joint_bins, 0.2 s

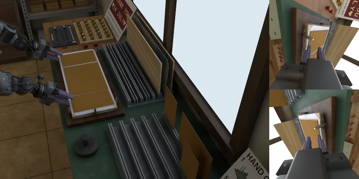R joints 2 20 -73 57 47 -14 143, 369 -183 77, 82 0 -57, -57 0 -82, 24. L joints -18 -6 -2 64 4 9 86, 371 183 77, 82 0 -57, 57 0 82, 24. Torso joints 756. Base. Camera 324 -1298 1021, 24 74 -64, 95 -30 0

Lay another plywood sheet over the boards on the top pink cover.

123 147 129 168 131 113 114 64 111 127 126 164 128 108 125 64 128 128 128 128
